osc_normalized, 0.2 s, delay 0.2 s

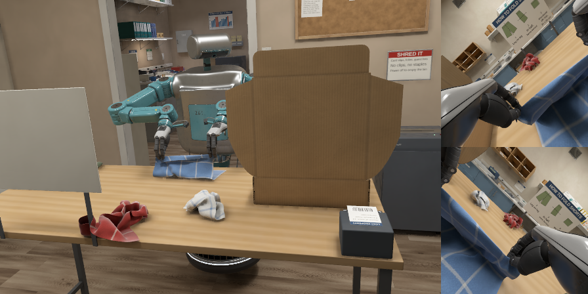R 526 -94 90, 29 1 -96, 96 1 29, 0, tips 12 49 120, 21 54 124, 5 57 125. L 523 131 101, 29 -1 -96, -96 0 -29, 0, tips 15 -49 121, 22 -56 126, 3 -52 124. Base. Camera 1922 568 536, -93 -27 -27, -26 96 -7

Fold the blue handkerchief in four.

[-0.089, 0.001, -0.038, -0.010, -0.052, -0.015, 1.00, 0.000, 0.000, 0.000, 0.000, 0.000, 0.000, 0.000, 0.000, 0.000, -0.103, 0.004, -0.050, 0.003, -0.050, -0.014, 1.00, 0.002, -0.006, 0.001, 0.000, 0.000, 0.000, 0.000, 0.000, 0.000, 0.000, 0.000, 0.000]
